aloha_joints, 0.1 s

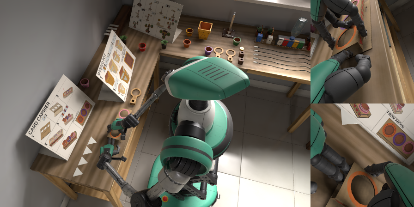R joints 34 29 -72 96 3 -71 76, 432 -56 784, -1 -2 -100, 100 -7 -1, 76, tips 23 22 125, 23 115 120, 6 112 125, -11 40 104, -21 39 60. L joints 28 30 -52 76 72 -45 -55, 437 75 744, 3 -3 -100, -30 95 -4, 46, tips 52 -87 76, 26 -141 99, 4 -154 100, -10 -38 59, -21 -38 55. Torso joints 353. Base. Camera 45 567 2153, 13 -54 -83, -97 -23 0
[0.482, 0.521, -0.914, 1.330, 1.257, -0.792, -0.963, 0.48, 0.052, -0.087, 0.076, 0.026, -0.141, 0.099, 0.004, -0.154, 0.100, -0.010, -0.038, 0.059, -0.021, -0.038, 0.055, 0.586, 0.500, -1.261, 1.677, 0.057, -1.235, 1.322, 0.79, 0.023, 0.022, 0.125, 0.023, 0.115, 0.120, 0.006, 0.112, 0.125, -0.011, 0.040, 0.104, -0.021, 0.039, 0.060, 0.353, 0.000, 0.000, 0.000]

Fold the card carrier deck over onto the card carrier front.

[0.511, 0.498, -0.952, 1.288, 1.180, -0.829, -0.893, 0.32, 0.052, -0.087, 0.076, 0.028, -0.129, 0.110, 0.006, -0.140, 0.115, -0.010, -0.038, 0.059, -0.020, -0.037, 0.054, 0.587, 0.506, -1.257, 1.669, 0.069, -1.215, 1.316, 0.71, 0.019, 0.043, 0.120, 0.024, 0.125, 0.114, 0.006, 0.128, 0.119, -0.009, 0.033, 0.103, -0.021, 0.039, 0.060, 0.352, 0.000, 0.000, 0.000]
